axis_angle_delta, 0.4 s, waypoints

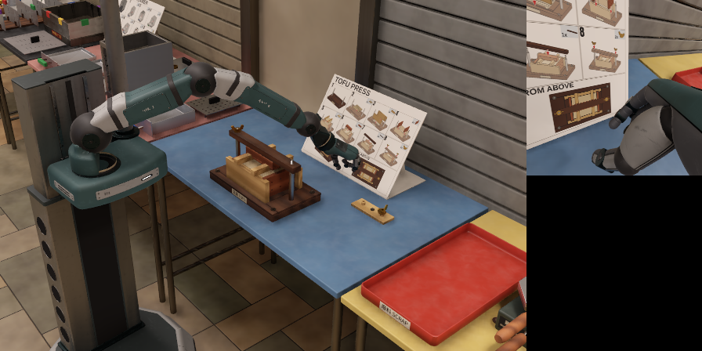R 424 682 910, -21 33 -92, 85 53 -1, 20, tips 15 22 125, 15 71 125, 7 43 74. Base. Camera 1604 -751 1965, -64 58 -51, 67 74 -1

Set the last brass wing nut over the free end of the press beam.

position: 1.2 0.1 -0.3; rotation: 0.47 0.16 -0.87 1.6; gripper: 2.0; thumb: 0.0 0.0 -0.1; index: 0.0 -0.1 0.0; middle: 0.0 0.0 -0.1
base: 0.0 0.0 0.0
